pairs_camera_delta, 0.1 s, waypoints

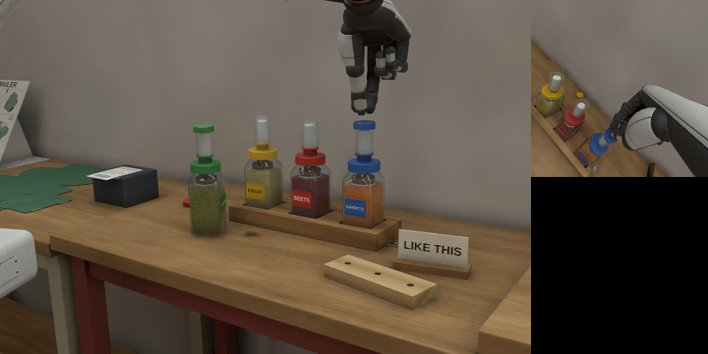R 172 -132 1091, 6 95 32, 35 -32 88, 0, tips 22 60 176, 33 75 178, 9 73 178, -14 59 85, -31 57 77. Base. Camera 393, -3 -97 -24

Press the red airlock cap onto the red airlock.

position x=-27 y=-18 z=+15 rotation rx=-0.3 ry=+0.0 rz=-0.3 grip=+26 thumb thumb_x=-1 thumb_y=-23 thumb_z=+1 index index_x=+1 index_y=+19 index_z=+1 middle middle_x=+1 middle_y=+23 middle_z=+2 ring ring_x=+0 ring_y=-2 ring_z=+5 little little_x=+1 little_y=-2 little_z=+5 | base forward=+0 left=+0 turn_left=+0.0
